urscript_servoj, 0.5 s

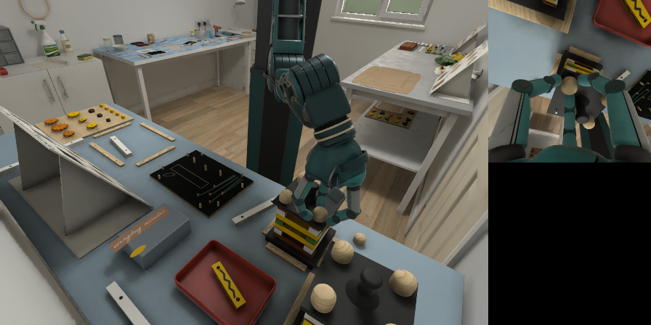R joints -13 24 88 26 -81 140, 536 152 148, 0 0 -100, -57 -82 0, 31, tips 0 -24 153, 21 12 153, -21 12 153. Torso joints 798. Base. Camera 900 75 501, -80 -16 -58, -23 97 3
servoj([-0.2231, 0.4148, 1.5358, 0.4560, -1.4148, 2.4491])
rq_move(202)
set_thumb([0.000, -0.024, 0.153])
set_index([0.021, 0.012, 0.153])
set_middle([-0.021, 0.012, 0.153])
set_torso([0.798])
set_base([0.000, 0.000, 0.0000])

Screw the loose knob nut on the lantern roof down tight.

servoj([-0.2233, 0.4141, 1.5375, 0.4558, -1.4154, 2.4496])
rq_move(245)
set_thumb([0.000, -0.002, 0.143])
set_index([-0.007, -0.004, 0.137])
set_middle([0.005, -0.003, 0.138])
set_base([0.000, 0.000, 0.0004])
